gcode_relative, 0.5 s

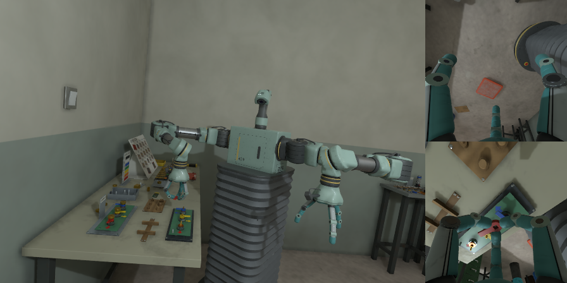R 398 -189 85, 1 1 -100, -84 54 0, 16, tips 0 -17 131, 14 7 132, -13 8 132. L 297 416 155, 1 0 -100, 7 -100 0, 142, tips 0 82 147, 71 -41 147, -71 -41 147. Base. Camera 1151 574 488, -78 -61 -11, -62 77 11

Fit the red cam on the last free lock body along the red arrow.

T1 G91 G1 X3.1 Y4.2 Z-0.4 A-0.2 B0.2 C0.0 S1.4
T1 M100 (middle) 0.0 -1.0 0.0
T2 G91 G1 X3.2 Y4.6 Z-3.0 A-0.1 B0.2 C0.0 S142.1
M100 (base) 45.3 28.7 11.7
